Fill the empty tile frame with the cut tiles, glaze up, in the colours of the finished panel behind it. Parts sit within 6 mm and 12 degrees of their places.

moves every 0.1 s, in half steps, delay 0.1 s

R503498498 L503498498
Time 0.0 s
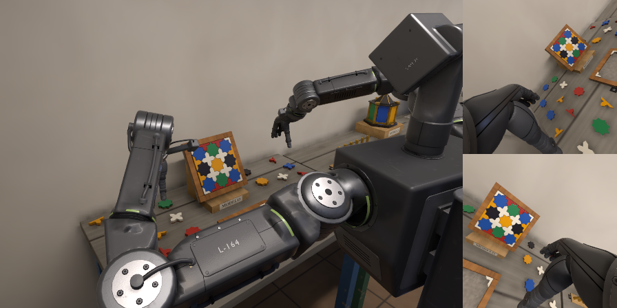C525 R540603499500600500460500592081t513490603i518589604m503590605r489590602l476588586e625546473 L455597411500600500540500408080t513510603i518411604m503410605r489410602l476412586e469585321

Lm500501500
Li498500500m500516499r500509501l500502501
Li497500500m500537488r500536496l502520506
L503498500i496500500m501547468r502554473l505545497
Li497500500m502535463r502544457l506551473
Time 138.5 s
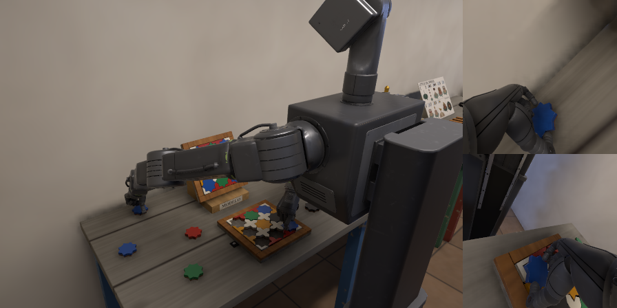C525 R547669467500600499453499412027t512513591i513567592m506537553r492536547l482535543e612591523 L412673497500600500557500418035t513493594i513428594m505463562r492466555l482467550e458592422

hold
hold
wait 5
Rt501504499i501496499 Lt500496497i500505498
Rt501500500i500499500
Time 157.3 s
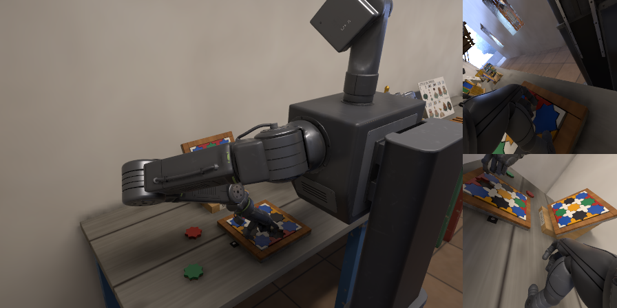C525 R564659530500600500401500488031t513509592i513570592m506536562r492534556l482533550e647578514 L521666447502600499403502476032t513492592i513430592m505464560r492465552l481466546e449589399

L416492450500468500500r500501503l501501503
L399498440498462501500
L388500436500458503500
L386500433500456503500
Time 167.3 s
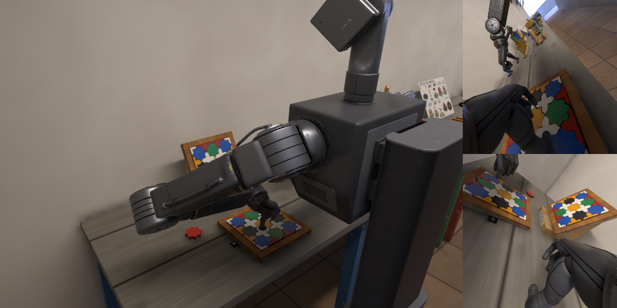C525 R564659530500600500401500488031t513509592i513570592m506536562r492534556l482533550e647578514 L526660457501600501446502416032t512492592i513430592m506464559r491466553l482467547e454603394

L380434499498490501500l500500502
L377434498498490501500r500500501
L376446497500490500500
L376466497500490500500
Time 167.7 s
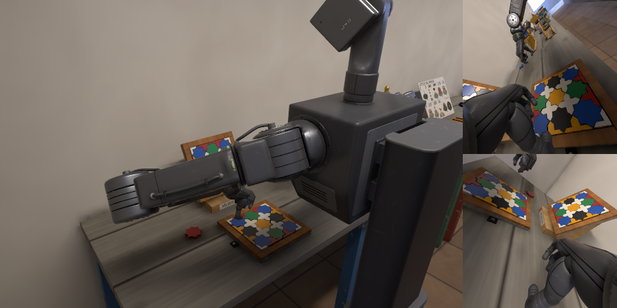C525 R564659530500600500401500488031t513509592i513570592m506536562r492534556l482533550e647578514 L506649457501600501451501413032t512492592i513430592m506464562r491466555l482467550e448588384

L374484498498488501500
L374494498498488501500
L380498499498490501500
L392500498498490501500
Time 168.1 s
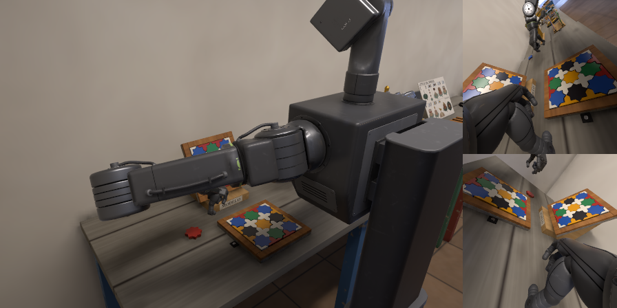C525 R564659530500600500401500488031t513509592i513570592m506536562r492534556l482533550e647578514 L485646458501600500457500410032t512492592i513430592m506464562r491466555l482467550e447578373

L409502498
L432504498501494502500
L456506498501496502500
L476508498
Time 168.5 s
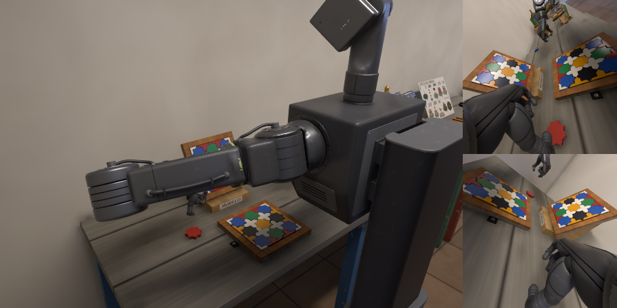C525 R564659530500600500401500488031t513509592i513570592m506536562r492534556l482533550e647578514 L470647458501600500460500408032t512492592i513430592m506464562r491466555l482467550e447576369

L489508498
hold
hold
hold
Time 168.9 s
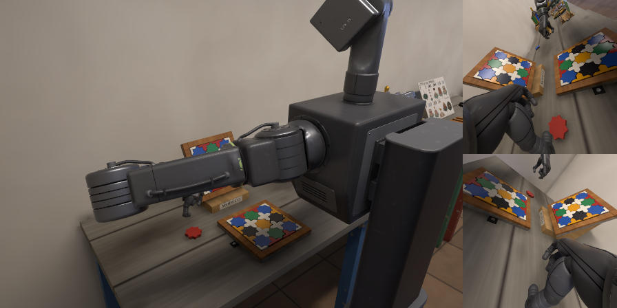C525 R564659530500600500401500488031t513509592i513570592m506536562r492534556l482533550e647578514 L468648458500600500461500408032t512492592i513430592m506464562r491466555l482467550e447576369

hold
hold
hold
L504498499
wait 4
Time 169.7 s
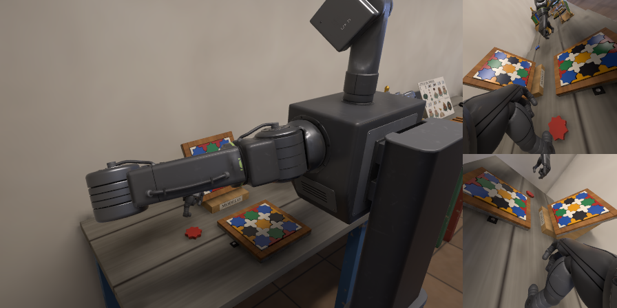C525 R564659530500600500401500488031t513509592i513570592m506536562r492534556l482533550e647578514 L468648458500600500461500408032t512492592i513430592m506464562r491466555l482467550e447576369

hold
hold
hold
hold
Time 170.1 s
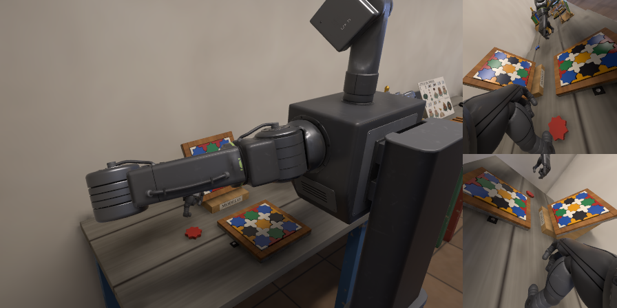C525 R564659530500600500401500488031t513509592i513570592m506536562r492534556l482533550e647578514 L468648458500600500461500408032t512492592i513430592m506464562r491466555l482467550e447576369

hold
hold
hold
hold
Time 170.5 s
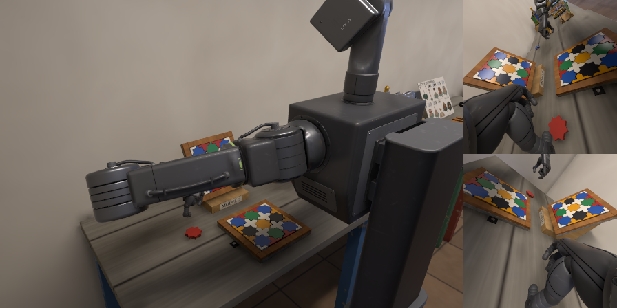C525 R564659530500600500401500488031t513509592i513570592m506536562r492534556l482533550e647578514 L468648458500600500461500408032t512492592i513430592m506464562r491466555l482467550e447576369

done
